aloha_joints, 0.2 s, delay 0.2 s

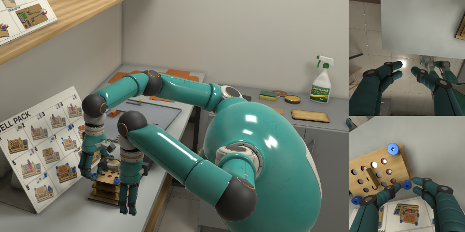R joints 137 15 -86 55 112 -90 8, 515 143 103, 1 0 -100, 49 87 1, 25, tips 0 -21 145, 12 21 146, -12 20 147. L joints 118 115 -66 119 -63 104 -58, 361 392 171, 0 0 -100, -8 -100 0, 17, tips 0 18 145, 12 -17 146, -12 -17 147. Torso joints 380. Base. Camera 229 1321 858, 3 -91 -41, -100 -6 6
[2.058, 2.003, -1.151, 2.085, -1.101, 1.812, -1.017, 0.14, 0.000, 0.018, 0.145, 0.012, -0.017, 0.146, -0.012, -0.017, 0.147, 2.397, 0.268, -1.502, 0.962, 1.951, -1.570, 0.135, 0.20, 0.000, -0.021, 0.145, 0.012, 0.021, 0.146, -0.012, 0.020, 0.147, 0.380, 0.000, 0.000, 0.000]

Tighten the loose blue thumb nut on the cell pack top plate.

[2.062, 2.003, -1.147, 2.084, -1.099, 1.816, -1.016, 0.14, 0.000, 0.018, 0.145, 0.012, -0.017, 0.146, -0.012, -0.016, 0.147, 2.375, 0.268, -1.450, 0.966, 1.903, -1.594, -0.794, 0.19, 0.000, -0.021, 0.145, 0.012, 0.022, 0.146, -0.012, 0.020, 0.147, 0.379, 0.000, 0.000, 0.000]
